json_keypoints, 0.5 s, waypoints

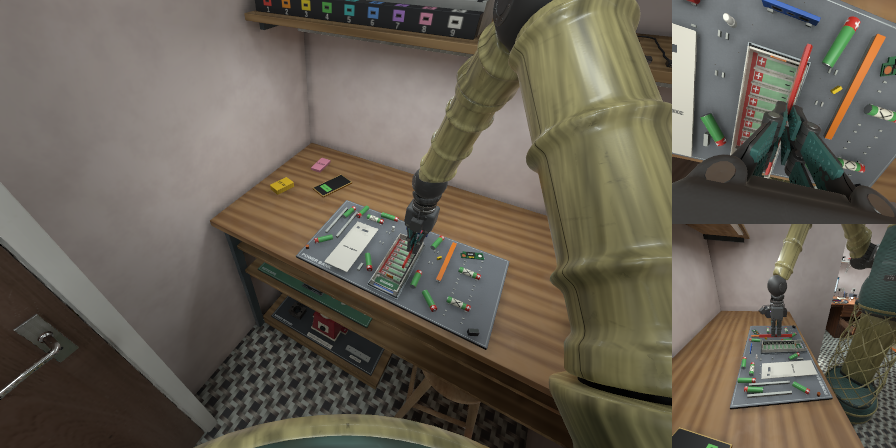R 766 -294 93, -1 -1 -100, -58 -82 1, 5. Base. Camera 132 -7 797, 72 -5 -69, -7 -100 0
{"arm": {"points": [766.5, -292.7, 212.5, 773.0, -283.4, 92.4, 758.5, -304.0, 92.7]}, "base": [0.0, 0.0, 0.000]}

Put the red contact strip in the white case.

{"arm": {"points": [787.7, -231.4, 192.4, 793.4, -222.6, 72.4, 781.9, -239.0, 72.3]}}
